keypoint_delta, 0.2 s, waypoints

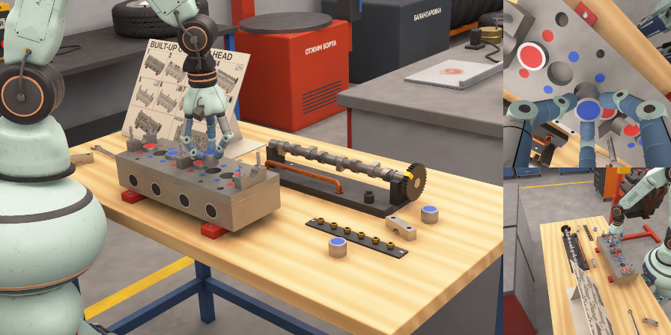R -121 510 1348, 1 100 1, -83 0 56, 28, tips 0 -21 146, 20 12 146, -19 11 146. Base. Camera 655, -2 38 92, 100 6 0

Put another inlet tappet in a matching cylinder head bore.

R500499500488501508511501492t500525486i469482479m530482479 B500501500
